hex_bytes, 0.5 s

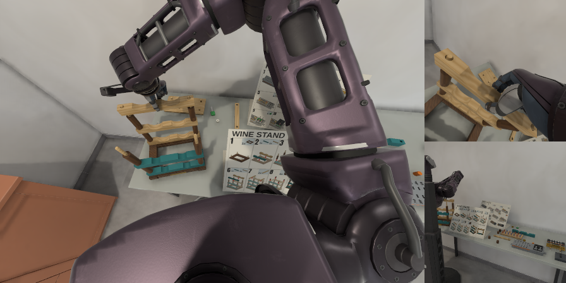R -186 369 328, 1 99 -10, -19 10 98, 19, tips 13 24 105, 21 56 104, 5 56 104, -9 36 47, -18 35 42. Base. Camera 643, 0 89 45, 100 0 0

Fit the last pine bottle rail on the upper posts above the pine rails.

7F58128AE800800800F0B7F276C82B80C83E81A80584A82A800800800800800800800800800
